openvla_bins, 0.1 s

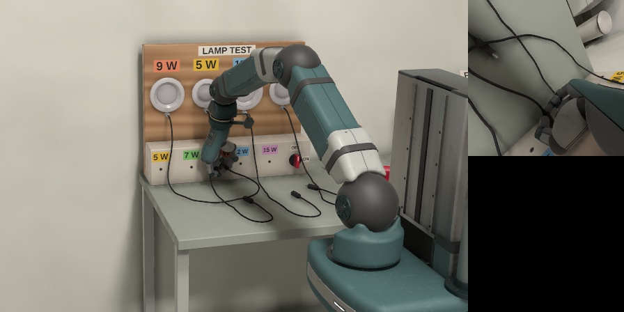R -16 37 2009, 42 61 67, -78 63 -8, 0, tips 18 36 105, 19 58 108, 6 45 63. Base. Camera 1444, 2 -96 -29

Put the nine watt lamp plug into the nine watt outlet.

127 127 130 128 128 128 0 128 128 128 128 128 128 128 128 128 128 128 128
